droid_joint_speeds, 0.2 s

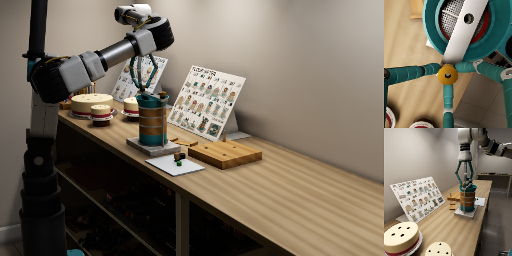R joints 118 -7 -81 93 110 -95 -85, 433 239 245, 0 0 -100, -99 -13 0, 24, tips 0 -19 198, 16 9 199, -15 10 199. Torso joints 251. Base. Camera 4 -1943 674, 27 93 -26, 96 -28 0

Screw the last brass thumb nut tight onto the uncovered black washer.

[0.07, 0.00, -0.06, 0.00, 0.04, 0.06, 0.83, 0.95, 0.000, 0.000, 0.000, 0.000, 0.000, 0.000, 0.002, -0.007, 0.001, 0.000, 0.000, 0.000, 0.00]
